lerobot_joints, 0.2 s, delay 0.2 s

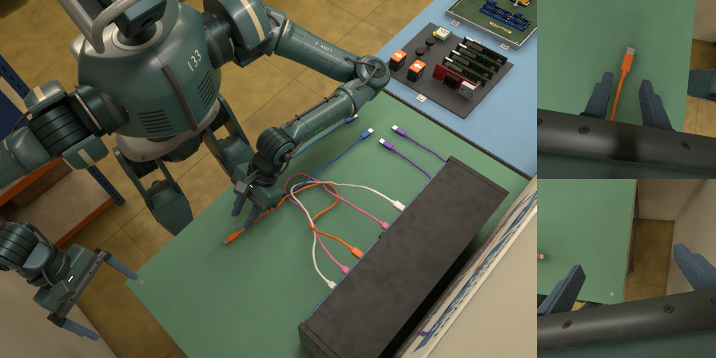R joints 139 98 -121 134 -89 77 -167, 372 -328 1031, 47 22 -85, 44 -90 0, 110. L joints 63 36 -76 127 70 -66 1, 331 -19 908, 4 -57 -82, -100 -7 0, 34. Torso joints 370. Base. Camera 737 -155 1807, -43 23 -87, 60 79 -9
{"right_j1.pos": 139.1, "right_j2.pos": 98.4, "right_j3.pos": -120.7, "right_j4.pos": 134.0, "right_j5.pos": -88.9, "right_j6.pos": 76.7, "right_j7.pos": -167.4, "right_grip.pos": 100, "left_j1.pos": 63.2, "left_j2.pos": 35.6, "left_j3.pos": -76.4, "left_j4.pos": 126.8, "left_j5.pos": 70.2, "left_j6.pos": -65.8, "left_j7.pos": 1.2, "left_grip.pos": 31, "t1.pos": 370.0, "forward.pos": 0.0, "left.pos": 0.0, "turn_left.pos": 0.0}

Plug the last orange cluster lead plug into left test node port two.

{"right_j1.pos": 139.1, "right_j2.pos": 98.4, "right_j3.pos": -120.8, "right_j4.pos": 134.0, "right_j5.pos": -88.9, "right_j6.pos": 76.7, "right_j7.pos": -167.4, "right_grip.pos": 100, "left_j1.pos": 62.3, "left_j2.pos": 33.0, "left_j3.pos": -77.9, "left_j4.pos": 122.7, "left_j5.pos": 70.9, "left_j6.pos": -64.5, "left_j7.pos": -4.3, "left_grip.pos": 31, "t1.pos": 369.9, "forward.pos": 0.2, "left.pos": 0.0, "turn_left.pos": 0.0}
